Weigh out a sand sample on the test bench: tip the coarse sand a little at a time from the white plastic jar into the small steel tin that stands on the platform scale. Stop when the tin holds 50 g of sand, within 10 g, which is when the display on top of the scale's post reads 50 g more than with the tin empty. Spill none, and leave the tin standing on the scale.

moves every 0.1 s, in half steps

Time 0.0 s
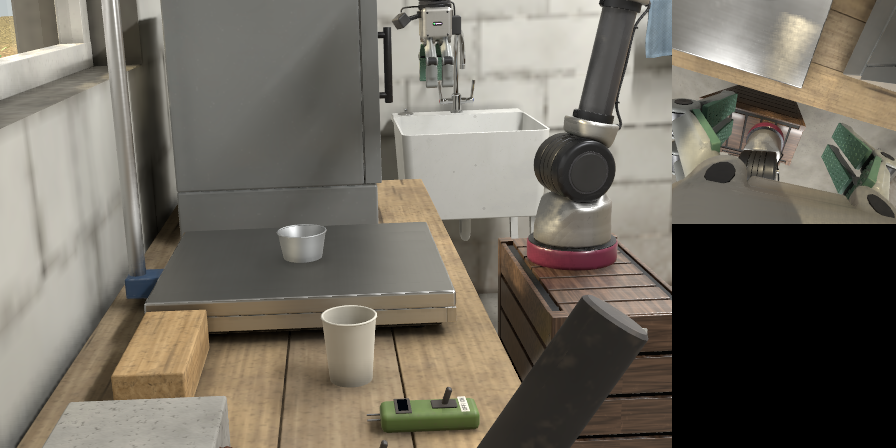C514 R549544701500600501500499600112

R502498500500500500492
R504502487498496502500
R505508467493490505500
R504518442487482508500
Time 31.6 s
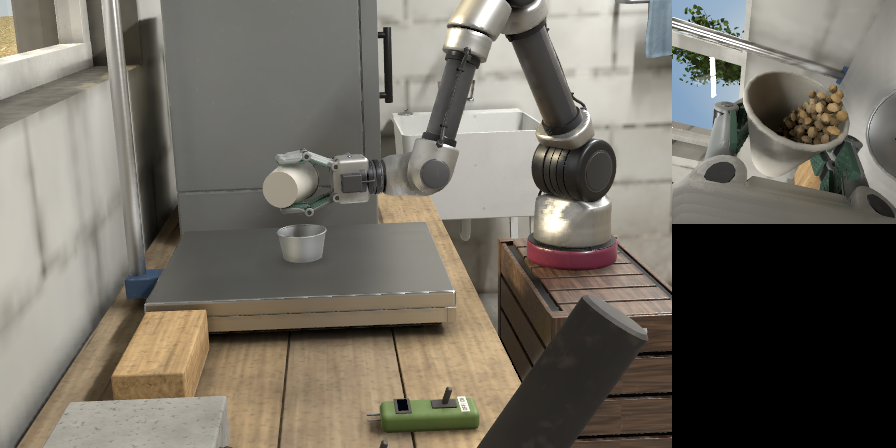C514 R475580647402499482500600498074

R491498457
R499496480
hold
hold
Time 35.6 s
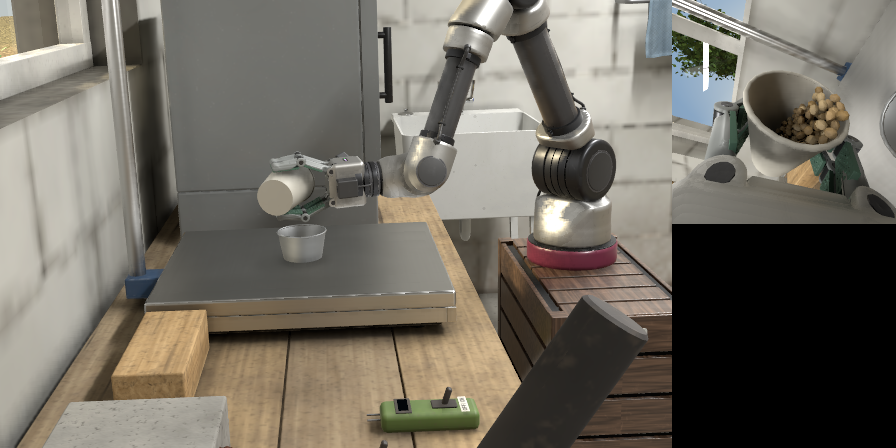C514 R473581641401504483503600509074

R503510491537498490500
R503512491539500489500
R503510493539500489500
R504510497536500488500
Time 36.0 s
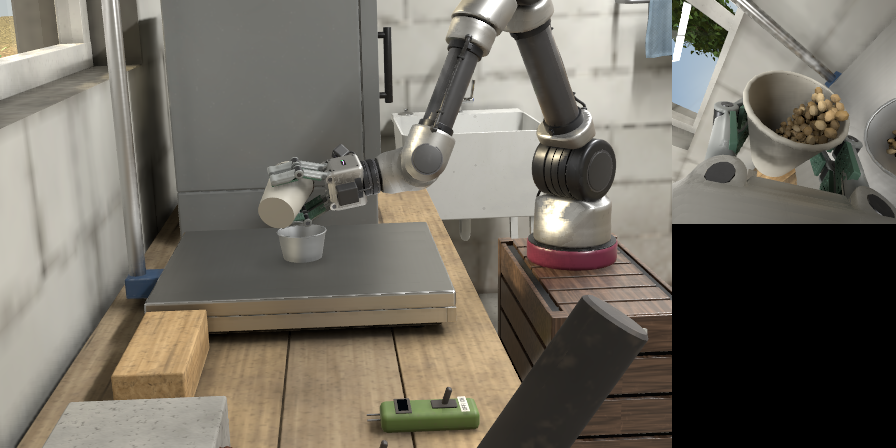C514 R473584639402515486509593536074

R504508497536500488500
R504508497537500490500
R502508500537498490500
R504506499537500490500
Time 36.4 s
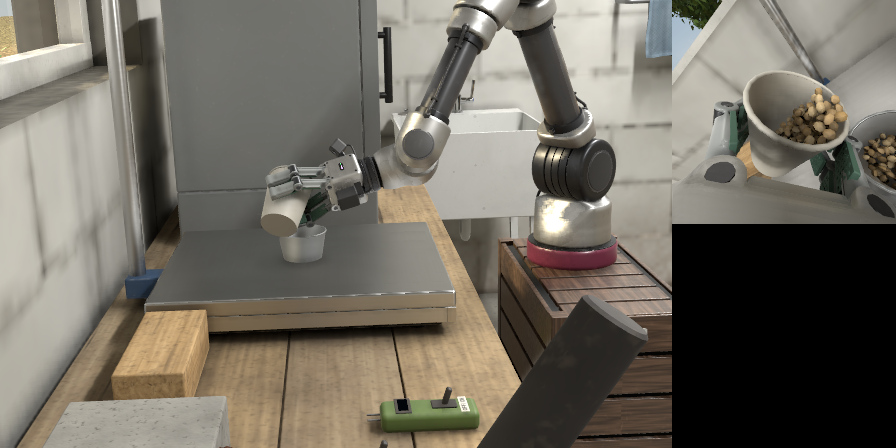C514 R473587639404526491516579559074

R507498491537500490500
R512492476537500490500
R522486448537498490500
R530482424537496490500
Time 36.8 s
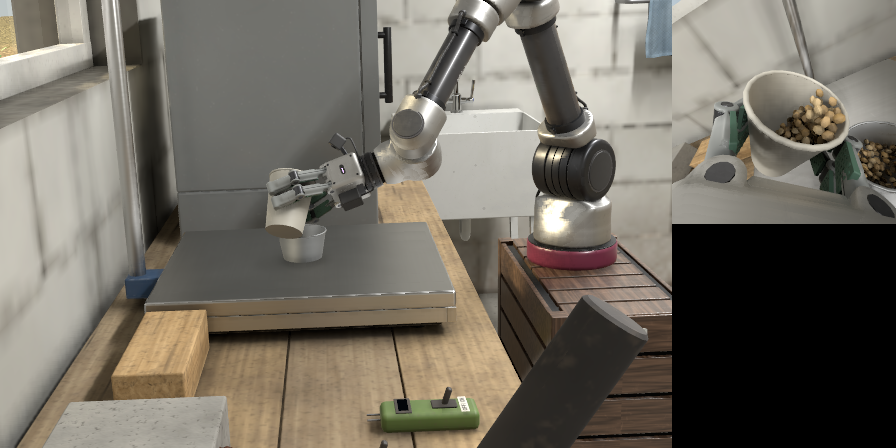C514 R475586633406534500521559578074

R530484416537492490500
R527490422537490490500
R526494429537488492500
R526496429537486492500
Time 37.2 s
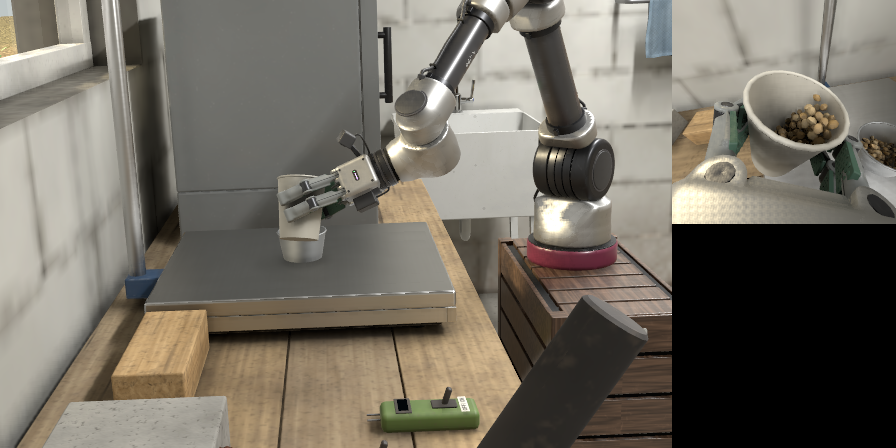C514 R481585617408540505520534592074

R526500427535486494500
R528504424535484494500
R530510416534482496500
R533516409528478497500
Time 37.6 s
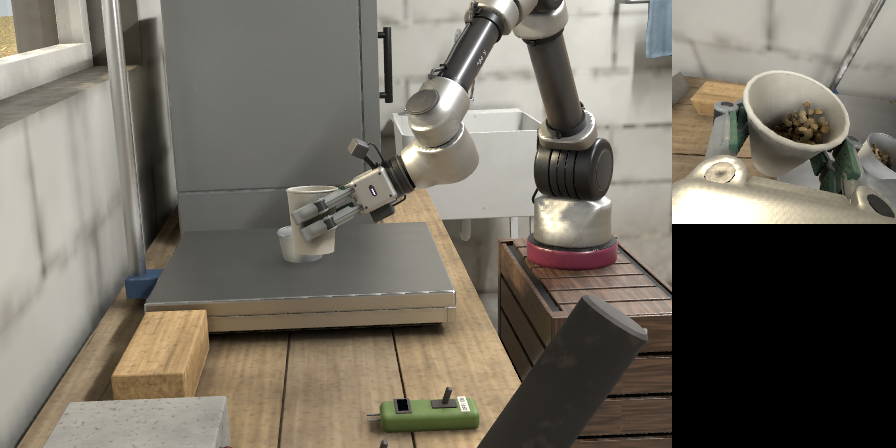C514 R487586600410542506510509599074

R534528403518476499500
R536540403508476501500
R535554407502478502500
R530566416500480500500
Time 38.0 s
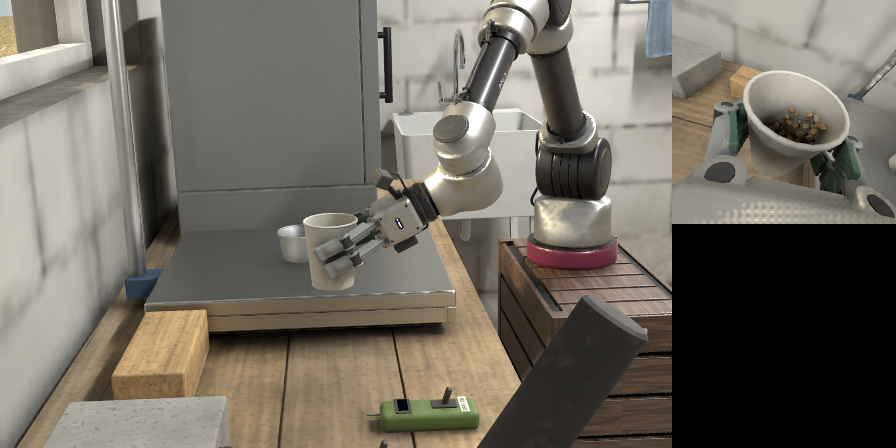C514 R494595580410542495495500600074

R525580431498484500500
R521588446498488500500
R516586465
R511576480
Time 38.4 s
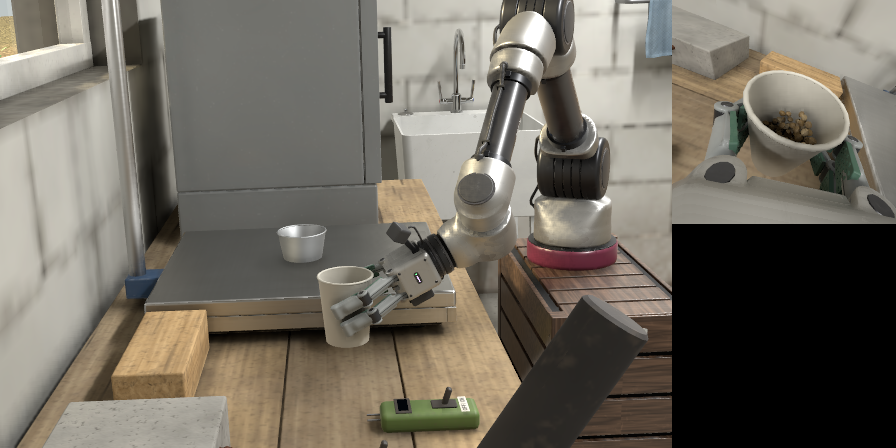C514 R498613568410542488487500599074

R507558491
R504544497
R502528502
R502520502
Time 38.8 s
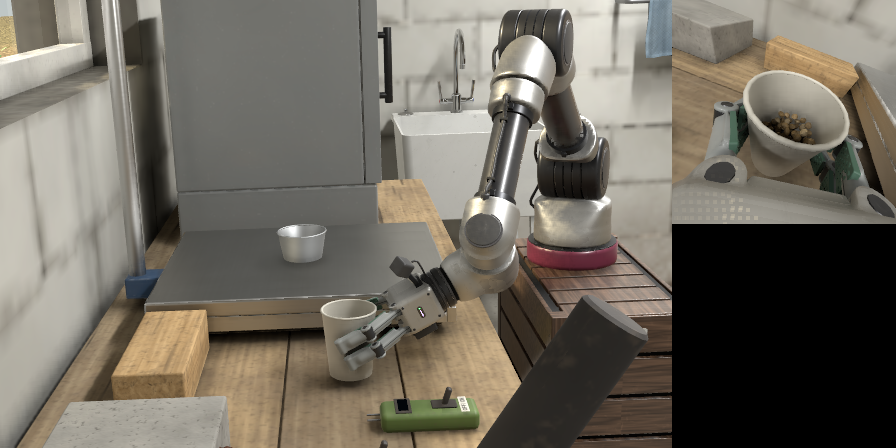C514 R498624566410542487486500599074

hold
R502500502
hold
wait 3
R501496504
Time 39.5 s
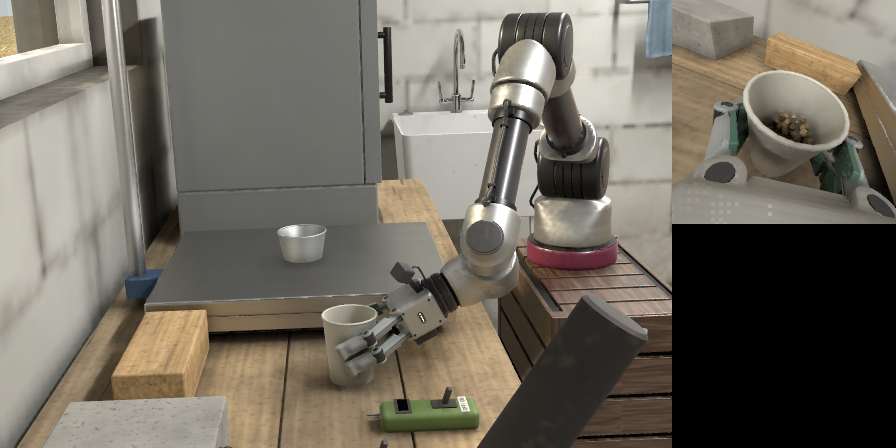C514 R499625566410543487486500599074

hold
R501494504
hold
hold
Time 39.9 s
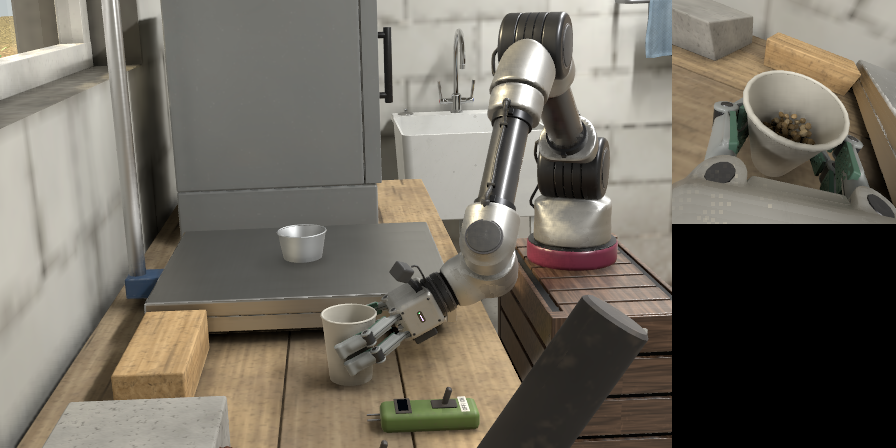C514 R498625566410543487486500599074

hold
R502498502500500500530
hold
R502496502
hold
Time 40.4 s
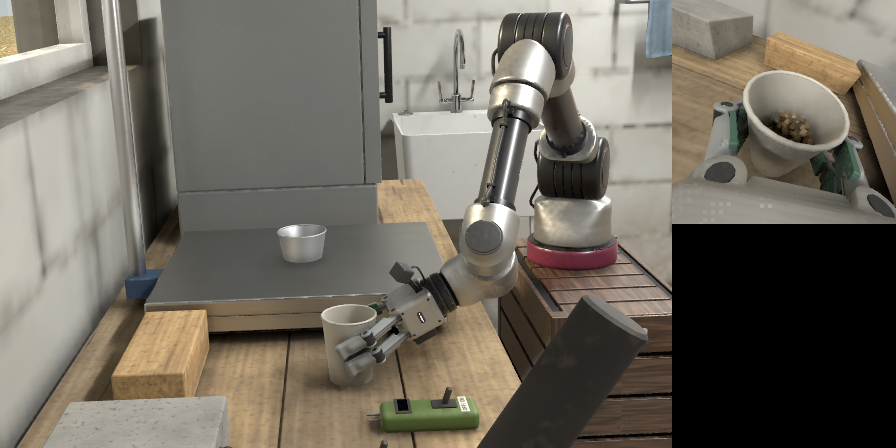C514 R498625566410543487486500599079

hold
hold
hold
hold
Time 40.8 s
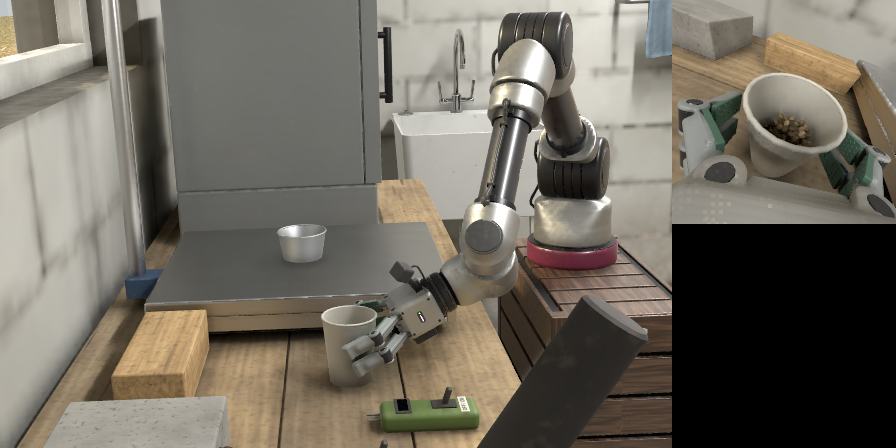C514 R498625566410543487486500599104

R511492504
R530482507
R552468509
R571452510
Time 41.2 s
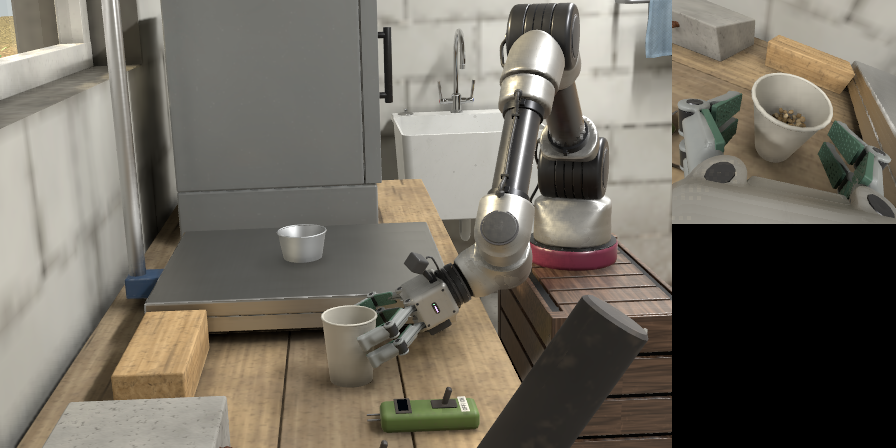C514 R506621567410543487486500599104

R579442513
R579434513
R567438511
R552446507
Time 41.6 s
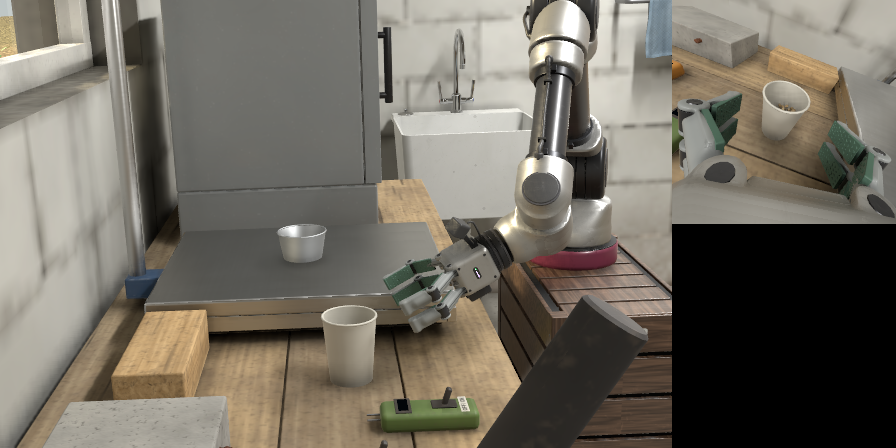C514 R520609569410543487486500599104

R531464505
R515482504
hold
R502496502
